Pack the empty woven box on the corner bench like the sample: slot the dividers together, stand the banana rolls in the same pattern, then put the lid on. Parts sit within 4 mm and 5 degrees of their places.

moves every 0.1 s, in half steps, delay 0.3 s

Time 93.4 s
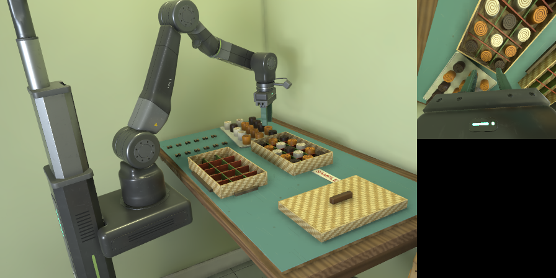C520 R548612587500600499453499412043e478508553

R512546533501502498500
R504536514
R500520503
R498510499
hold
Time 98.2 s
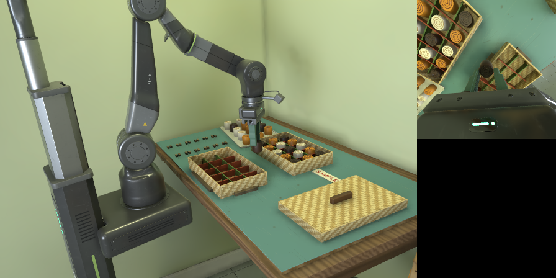C520 R525610521500600501463500407033e454492520

R492532478
R498522493500498500500
R498510499
hold
R499500502
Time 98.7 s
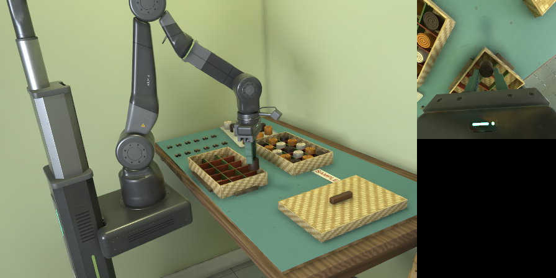C520 R522618509500600500464500407033e457493517

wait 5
R500500503
hold
hold
hold
R497508500
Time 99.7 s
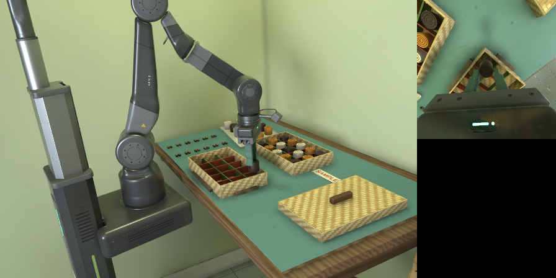C520 R522619509500600500464500407033e458493517

R497518500
R497532500
R497540500
R497536500
R499524502
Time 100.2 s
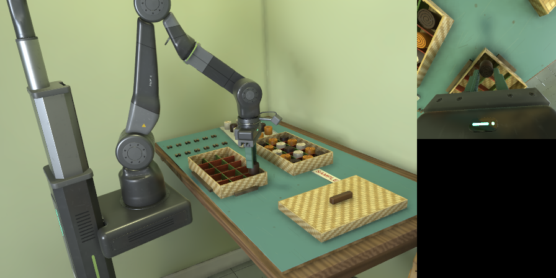C520 R522623509500600500464500407033e462494518

R499512502
R498506499500500500504
R498502499
hold
hold
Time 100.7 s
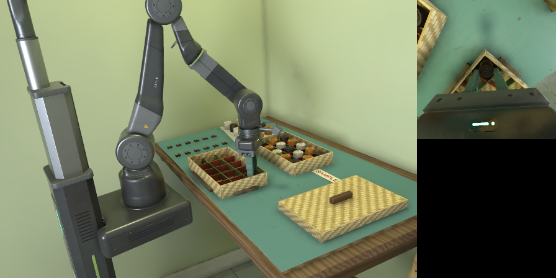C520 R522629509500600500465500407033e467496519

hold
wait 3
R499488502
R499474502
R499456504
R498442514500502500506
